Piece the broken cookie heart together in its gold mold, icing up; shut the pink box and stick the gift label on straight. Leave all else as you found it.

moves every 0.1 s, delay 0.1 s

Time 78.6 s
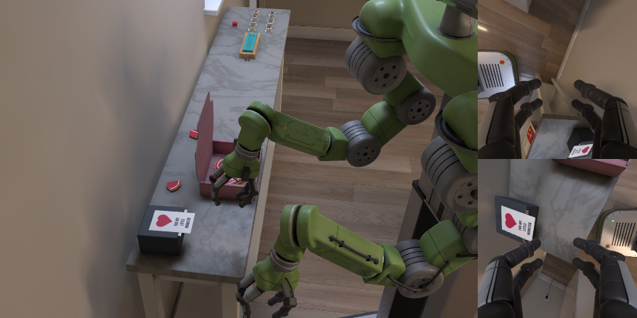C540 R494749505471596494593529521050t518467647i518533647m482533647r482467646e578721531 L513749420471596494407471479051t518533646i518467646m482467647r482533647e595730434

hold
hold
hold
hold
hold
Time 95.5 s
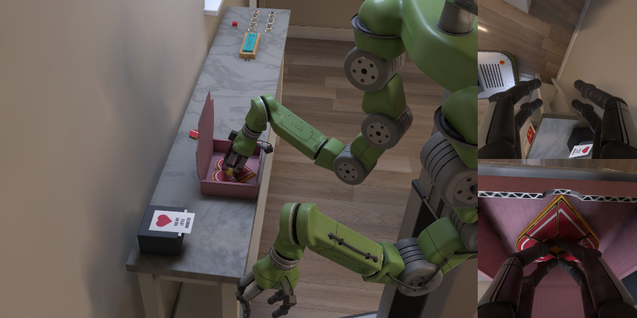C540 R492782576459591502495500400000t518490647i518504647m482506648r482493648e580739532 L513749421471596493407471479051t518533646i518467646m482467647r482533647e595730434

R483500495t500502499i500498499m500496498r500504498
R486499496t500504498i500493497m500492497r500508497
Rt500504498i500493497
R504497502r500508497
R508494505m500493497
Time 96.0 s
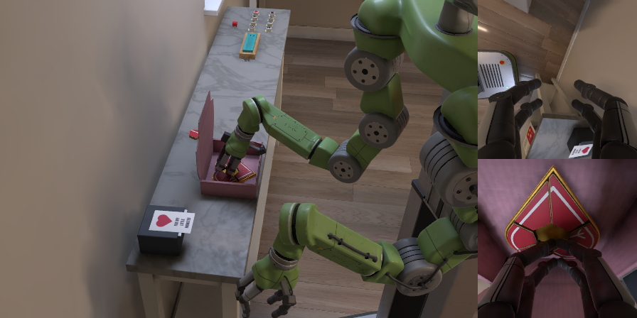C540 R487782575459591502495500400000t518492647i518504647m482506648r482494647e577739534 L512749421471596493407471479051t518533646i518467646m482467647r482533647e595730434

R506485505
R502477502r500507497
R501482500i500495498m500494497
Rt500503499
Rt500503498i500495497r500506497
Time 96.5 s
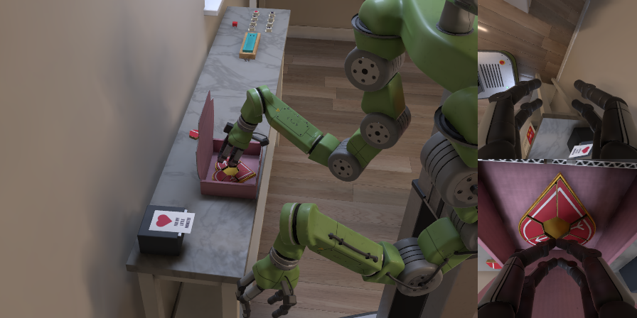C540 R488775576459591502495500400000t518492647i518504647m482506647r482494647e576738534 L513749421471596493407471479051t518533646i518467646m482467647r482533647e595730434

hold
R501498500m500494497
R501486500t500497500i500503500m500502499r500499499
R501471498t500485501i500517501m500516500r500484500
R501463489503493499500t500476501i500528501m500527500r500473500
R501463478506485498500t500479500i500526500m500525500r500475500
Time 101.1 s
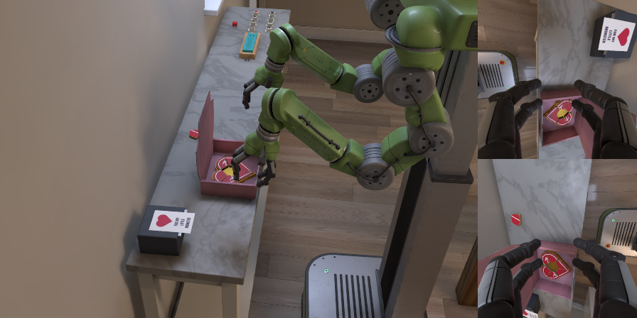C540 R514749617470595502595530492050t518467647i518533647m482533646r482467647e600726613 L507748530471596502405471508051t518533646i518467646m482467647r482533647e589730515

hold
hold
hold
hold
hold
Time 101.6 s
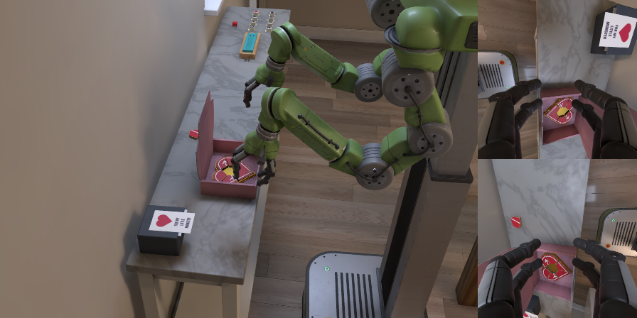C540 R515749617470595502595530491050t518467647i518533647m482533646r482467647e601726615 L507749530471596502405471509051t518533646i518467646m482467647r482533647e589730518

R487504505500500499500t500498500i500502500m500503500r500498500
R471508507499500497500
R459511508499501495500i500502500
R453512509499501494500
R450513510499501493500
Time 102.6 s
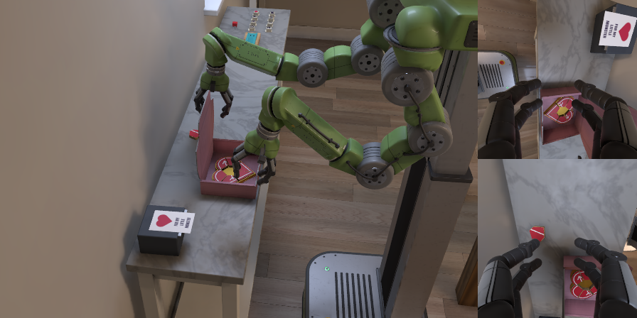C540 R473761626493600500599507488054t518465647i518535647m482535646r482465647e557716619 L507749531471596502405470509051t518533646i518467646m482467647r482533647e589730518

R465519499499501496500
R478525490499501497500
R490527491
R498525496
R502516498
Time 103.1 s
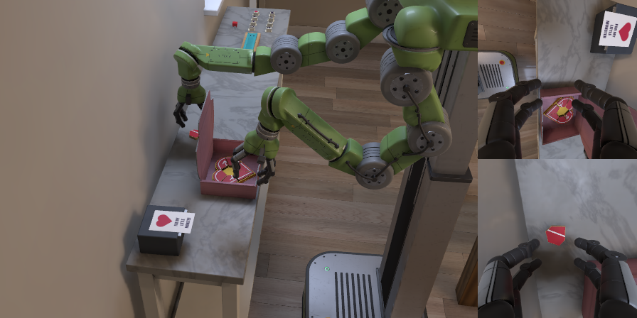C540 R459774624501600499599499486054t518465647i518535647m482535646r482465647e536704620 L507749530471596502405471509051t518533646i518467646m482467647r482533647e590730518

R501505499
hold
hold
R501508499501498500500
R500516498501496500500
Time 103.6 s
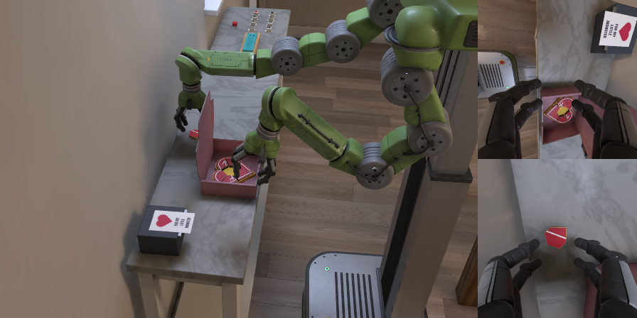C540 R459777624500600500599500487054t518465647i518535647m482535646r482465647e536705619 L507749531471596502405471509051t518533646i518467646m482467647r482533647e590730518

R500517497500496501500
R500513497500496501500
R501511498
R501507499
R502503500
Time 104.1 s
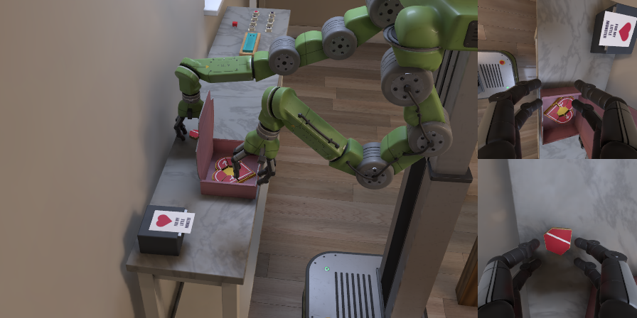C540 R459786623500600500600500493054t518465647i518535647m482535646r482465647e534705619 L507749531471596502405471509051t518533646i518467646m482467647r482533647e590730518

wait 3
Rr500499500
R502499501i500501500
hold
hold
R502499500
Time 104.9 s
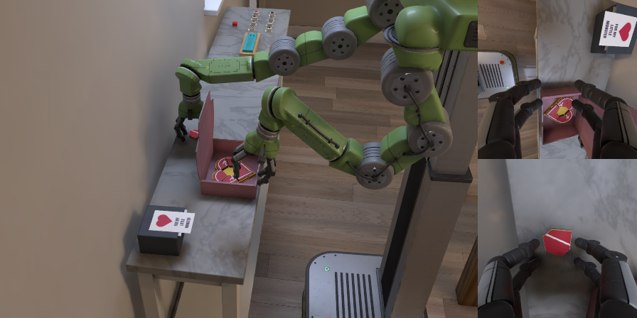C540 R459786623500600500600500493054t518465647i518535647m482535646r482465647e534705619 L507749531471596502405471509051t518533646i518467646m482467647r482533647e590730518

hold
Rt500503500i500498500m500498500r500503500
Rt500505500i500492500m500492500r500509500
Rt500505500i500490500m500490500r500510500
Rt500505500i500495500m500495500r500505500
Rt500505500i500495500m500495500r500504500
Rt500502500m500498500
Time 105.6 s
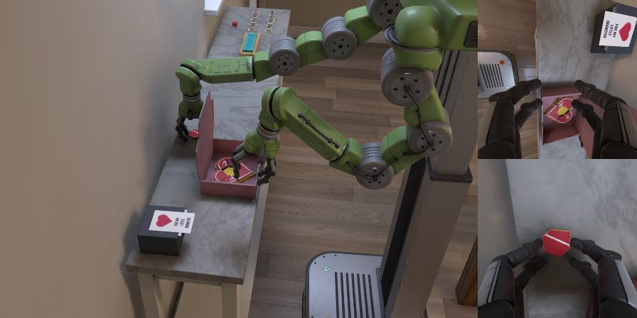C540 R459786623500600500600500493041t518471647i518528647m482528646r482473647e534705619 L507749531471596502405471509051t518533646i518467646m482467647r482533647e590730518

Rt500505499i500492498m500493499r500508498
Rt500508497i500486496m500489497r500512496
Rt500509497i500486496m500489497r500512496
Rt500511497i500485496m500490497r500510497
Rr500505499
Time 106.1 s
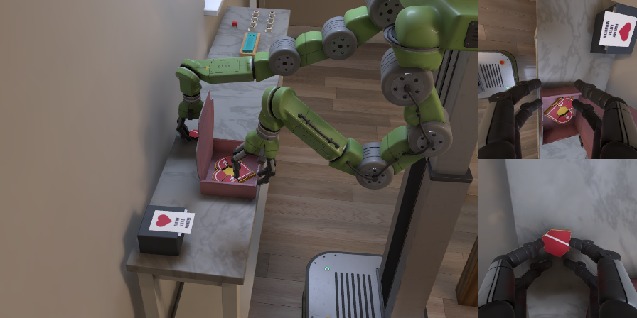C540 R459786623500600500600500493037t518473646i518526646m482516644r482485643e534705619 L507749531471596502405471509051t518533646i518467646m482467647r482533647e590730518

Rm500497499
Rt500508498i500488497m500502501r500498501
R502497500t500505499i500492498m500506502r500494502
R502488500t500504500i500493499m500508503r500493503
R502477500t500503499i500495499m500507502r500493502
R502464500t500504499i500494499m500504501r500496501
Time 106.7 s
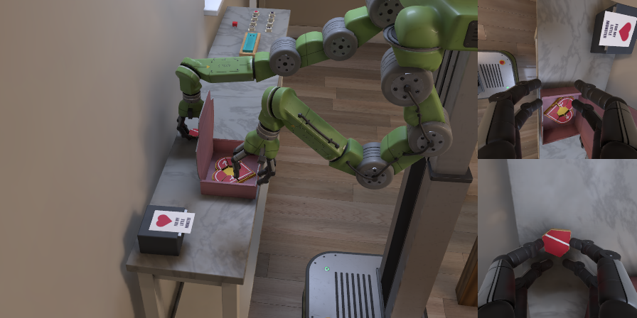C540 R459784623500600500600500493037t518472647i518526646m482517644r482484644e535706619 L507749531471596502405471509051t518533646i518467646m482467647r482533647e590730518

R502454500i500494499
R501447500t500507498i500491498m500497499r500503499
R501444500500498499500t500510497i500486496m500492497r500508497
R503444500500491499500t500511497i500485496m500492497r500508497
R505445500500485499500
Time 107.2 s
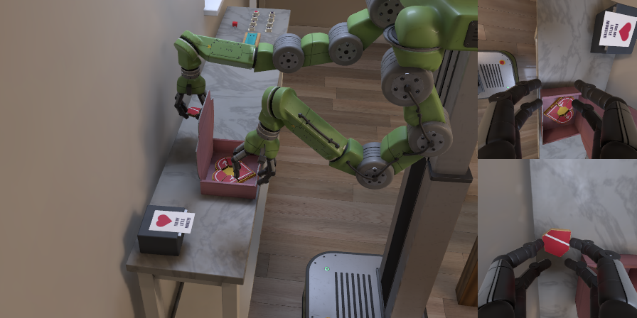C540 R459756623499600500600501496037t518473646i518526646m482516644r482485644e537699619 L507749531471596502405471509051t518533646i518467646m482467647r482533647e589730518

R515448504500480499500t500510498i500486496m500498500r500502500
R526454508500475499500t500508498i500488497m500502501r500498501
R541471514500472499500t500506499i500490498m500505502r500496502
R552487519500470498500t500505499i500492498m500506502r500494502
R557497521501469498500t500504499i500494499m500506502r500494502
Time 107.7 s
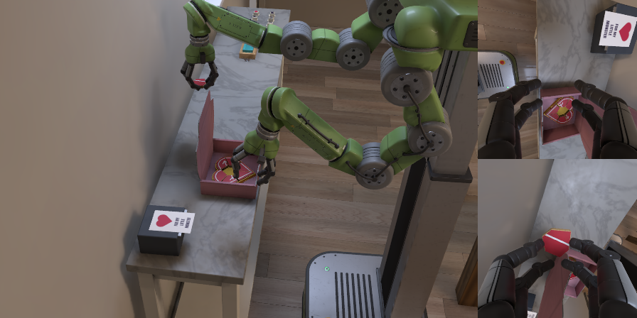C540 R470734627498600500594502534037t518473646i518526647m482514644r482486643e546693620 L507749530471596502405471509051t518533646i518467646m482467647r482533647e590730518

R555500519501468498500t500504499i500495499m500505501r500495501
R550500507500467498500r500497501e541502499
R543500492500467498500t500505499i500492498m500499500r500501500e533511494
R526501474501467498500t500508498i500488497m500495499r500505499
R509501461501467498500t500509498i500486496m500493498r500507498
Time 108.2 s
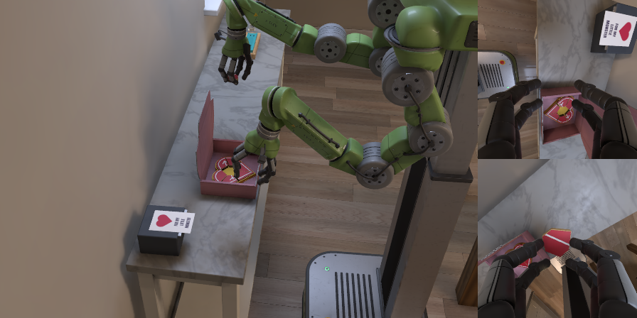C540 R498733633498600500558501581038t518473647i518526647m482521645r482481645e570696621 L507749531471596502405471509051t518533646i518467646m482467647r482533647e589730518

R500501455500467498500i500487497r500505499
R497501454500467498500t500507499i500490498m500499500r500499500
R497500454500467499500t500505499i500492498m500504501r500496501
R497499454499467499500t500504499i500494499m500506502r500495502
R497499453499468500500i500495499m500506502r500495502
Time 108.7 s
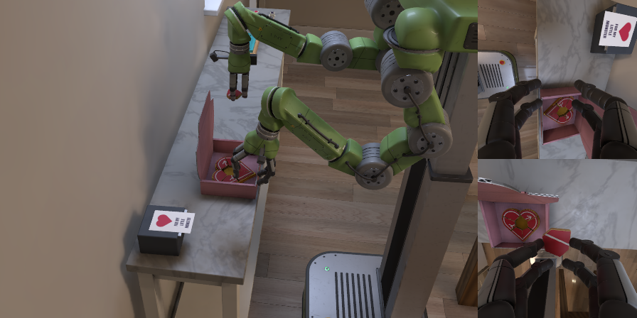C540 R499734609500600501499499600037t518473647i518526647m482516644r482485644e571698613 L507749531471596502405471509051t518533646i518467646m482467647r482533647e589730518

R496501451499469500500t500503499i500496499r500496501
R495508452499471500500m500503500r500497500
R495518457499473500500i500496499m500502500
R496534473499476501500t500504499i500494499m500499500r500501500
R498548490499480501500t500508498i500489497m500494498r500506498e504518498
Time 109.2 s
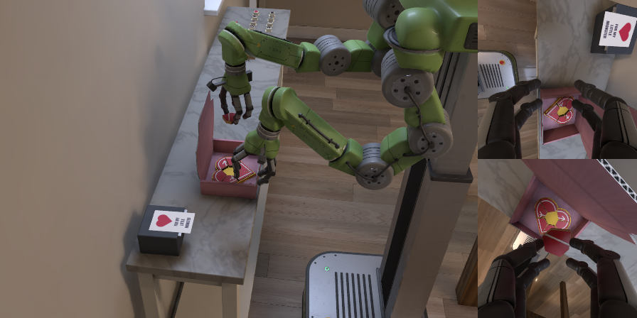C540 R497738583501600501444500583038t518472647i518527647m482522646r482479646e567697604 L507749530471596502405471509051t518533646i518467646m482467647r482533647e589731518

R499554499499486501500t500510497i500485496m500490497r500510497e507515502
R501555502499492501500i500486496m500493498r500507498e506522503 Le499499500
R501554502t500508498i500488497m500498500r500502500
R501550502t500506499i500491498m500503501r500497501
R501541501t500504499i500493498m500505501r500494501
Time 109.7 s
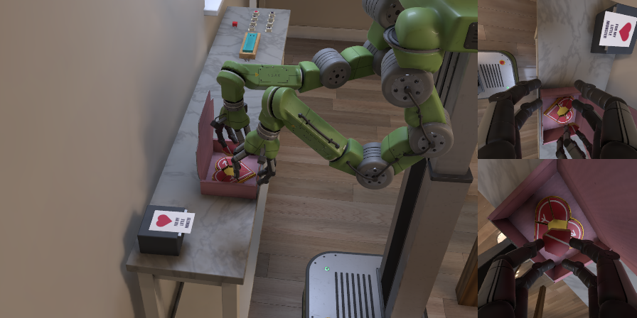C540 R496766580501600501426501567037t518473646i518526647m482514644r482487644e568708603 L507749531471596502405471509051t518533646i518467646m482467647r482533647e589730518

R501531501i500494499m500506502r500494502
R501516501t500503500i500495499m500505502r500495502
R501504502t500504500i500494499m500502501r500498501
Rt500505499i500493498r500501500
Rt500505499i500494499r500500499
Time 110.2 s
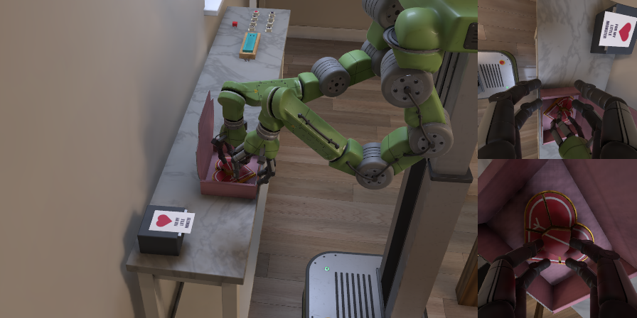C540 R495780580501600500426500567038t518472647i518526647m482521646r482480646e569714603 L507749530471596502405471509051t518533646i518467646m482467647r482533647e589730518

Rt500504499i500495499m500501500r500499500
Rt500503499m500502500r500498500
Ri500496499r500498501
R500500500m500502500
Rt500505499i500494499m500499500r500501500
Rt500506499i500491498m500496499r500504499
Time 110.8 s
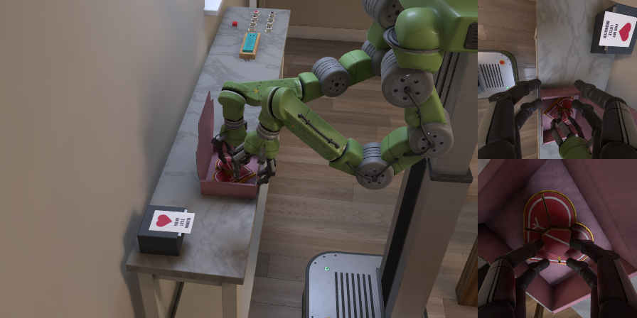C540 R495780580501600500426500568038t518472647i518527647m482522646r482479646e569714603 L507749530471596502405471509051t518533646i518467646m482467647r482533647e589730518

R501499501t500507498i500490497m500494498r500505498
Rm500496499r500503499
R502500500t500504499i500493498m500501500r500499500
R503501500500501500500t500503499i500495499m500504501r500497501
R502502500r500496501
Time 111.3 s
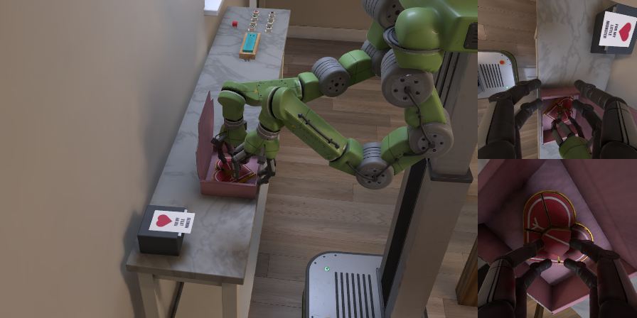C540 R495780580501600500426500568037t518473647i518526647m482518645r482483645e569714603 L507749530471596502405471509051t518533646i518467646m482467647r482533647e589730518

R501503500m500502501r500498501
R501503500t500508498i500490497m500496499r500504499
Rt500510497i500486496m500491497r500509497
hold
Rt500509498i500487497m500496499r500504499
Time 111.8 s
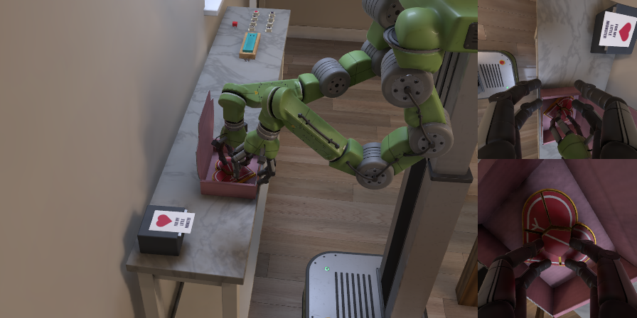C540 R496781580501600500427500568037t518473646i518526647m482517645r482484645e569715603 L507749530471596502405471509051t518533646i518467646m482467647r482533647e589730518

Rt500507499i500489497m500502501r500498501
Rt500503500i500495499m500502501r500498501
Rt500500499i500500501m500501500r500499500
Rt500500499i500501500
Rt500499500i500501500m500501500r500499500
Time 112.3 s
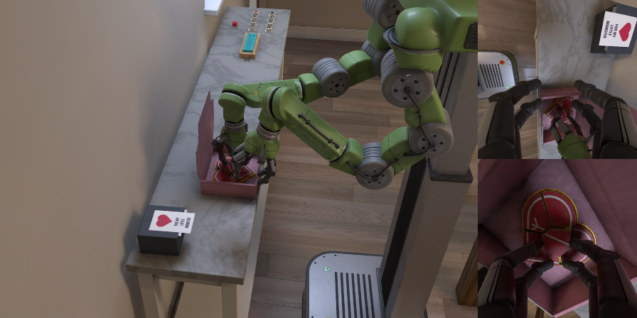C540 R496781580501600500427500568039t518472646i518527647m482515644r482486644e569715604 L507749530471596502405471509051t518533646i518467646m482467647r482533647e589730518

Rt500498500i500502499m500503500r500497500
Rt500497500i500502499m500504500r500496500
Rt500493500i500507500m500514502r500486502
Rt500495500i500505500m500514502r500485502
Rt500498500m500512502r500487502
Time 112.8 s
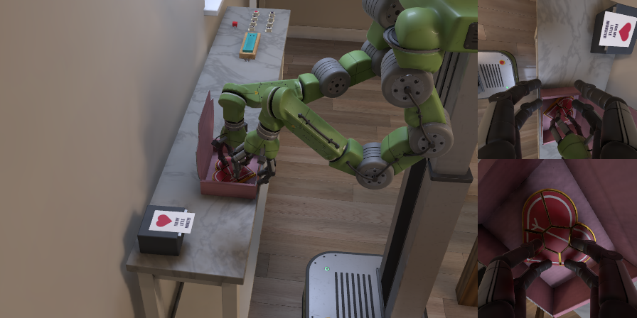C540 R496781580501600500427500568046t518468646i518530646m482520644r482481644e569715604 L507749530471596502405471509051t518533646i518467646m482467647r482533647e589730518

Rt500501500m500507501r500492501
Rm500504501
hold
hold
R501484500t500505500i500494500m500494500r500506500 L500483501t500495500i500505500m500506500r500494500
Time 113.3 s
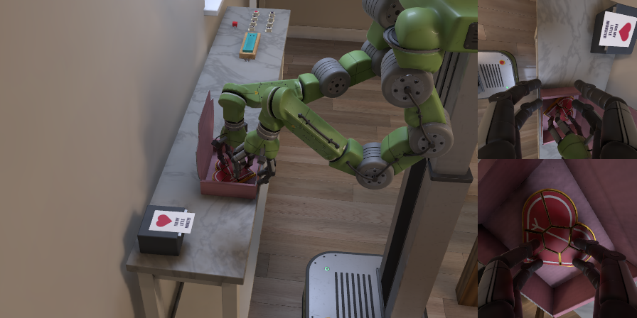C540 R496781580501600500427500568051t518466646i518533647m482533647r482467646e569715604 L507749530471596502405471509051t518533646i518467646m482467647r482533647e589730518

R501467500t500511500i500489500m500489500r500511500e499495500 L497468502500500499500t500489500i500511500m500511500r500489500e489476502
R501458500t500512500i500488500m500489500r500511500 L485467506501501494500t500491500i500508500m500508500r500492500
R501456500500501500500t500508498i500488497m500488497r500512497 L473471510502501490500t500491498i500513497m500513497r500487497
R501455500500503500500t500501500i500498500m500498500r500501500 L463480514503501487500t500498500i500502500m500502500r500497500
R500453500500506499500t500505499i500492498m500492498r500507498 L457491516503502485500t500496499i500506499m500506498r500494498
